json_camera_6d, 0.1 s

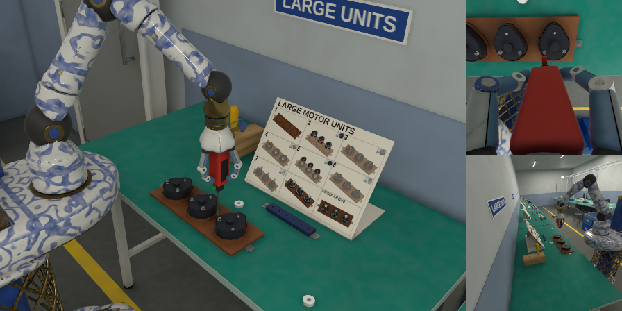R -42 51 1215, -1 86 52, 21 51 -84, 39, tips 0 -28 145, 28 15 145, -19 14 145. Base. Camera 871, 1 -86 -51
{"arm": {"position": [-0.042, 0.051, 1.215], "rotation": [0.978, -0.102, 0.184, 0.211, 0.507, -0.836], "gripper": 0.039, "thumb": [0.000, -0.028, 0.145], "index": [0.028, 0.015, 0.145], "middle": [-0.019, 0.014, 0.145]}, "base": [0.000, 0.000, 0.000]}

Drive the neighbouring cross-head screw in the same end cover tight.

{"arm": {"position": [-0.042, 0.051, 1.215], "rotation": [0.977, -0.104, 0.185, 0.212, 0.507, -0.836], "gripper": 0.024, "thumb": [0.001, 0.005, 0.127], "index": [-0.011, -0.012, 0.116], "middle": [0.011, -0.005, 0.124]}, "base": [0.000, 0.000, 0.000]}
